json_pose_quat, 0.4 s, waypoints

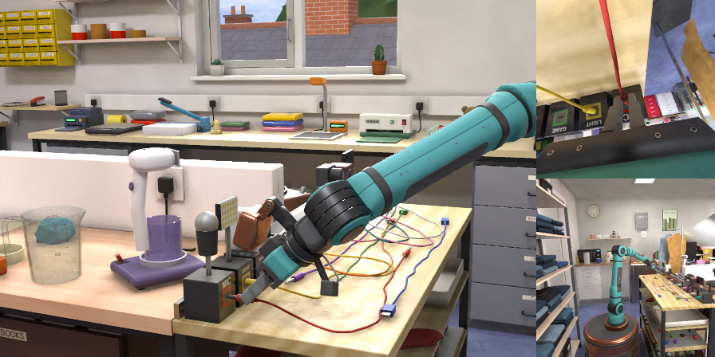R 456 612 49, 66 25 -71, -35 94 0, 11. Base. Camera -343 1385 471, 68 -70 -19, -72 -69 -3
{"arm": {"position": [0.456, 0.612, 0.049], "rotation": [0.377, -0.162, 0.909, 0.068], "gripper": 0.011}, "base": [0.000, 0.000, 0.000]}

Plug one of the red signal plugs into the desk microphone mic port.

{"arm": {"position": [0.479, 0.619, 0.049], "rotation": [0.385, -0.161, 0.906, 0.069], "gripper": 0.000}, "base": [0.000, 0.000, 0.001]}
